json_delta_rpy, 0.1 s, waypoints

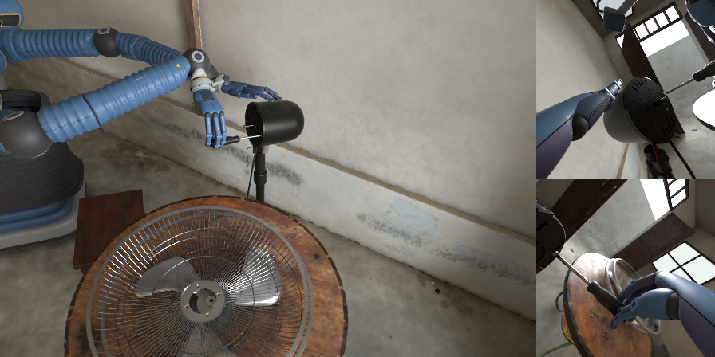R 892 -622 863, -8 -33 -94, 18 -93 31, 20, tips 13 28 144, 24 63 144, 6 63 144, -12 52 138. L 1049 -469 809, 31 -67 -68, -67 36 -66, 18, tips 62 -120 84, 32 -152 120, -15 -155 126, -22 -144 125. Camera 765 -1476 1616, 23 65 -73, 96 -29 5

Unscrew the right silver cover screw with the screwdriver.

{"right": {"position": {"x": 2.3, "y": 0.3, "z": -3.2}, "rotation": {"roll": -13.2, "pitch": -1.8, "yaw": 1.9}, "grip": 0.05, "thumb": {"thumb_x": 3.6, "thumb_y": 25.6, "thumb_z": -2.8}, "index": {"index_x": -3.5, "index_y": -20.9, "index_z": -8.4}, "middle": {"middle_x": -1.0, "middle_y": -12.9, "middle_z": -5.9}, "ring": {"ring_x": 0.5, "ring_y": -2.1, "ring_z": -0.8}}, "left": {"position": {"x": -8.0, "y": -5.0, "z": -18.5}, "rotation": {"roll": 2.5, "pitch": 4.3, "yaw": -0.6}, "grip": 0.03, "thumb": {"thumb_x": 0.0, "thumb_y": -0.6, "thumb_z": -0.1}, "index": {"index_x": -1.3, "index_y": 22.8, "index_z": 14.9}, "middle": {"middle_x": -5.2, "middle_y": 16.4, "middle_z": 9.5}, "ring": {"ring_x": 6.6, "ring_y": 13.6, "ring_z": 7.9}}}
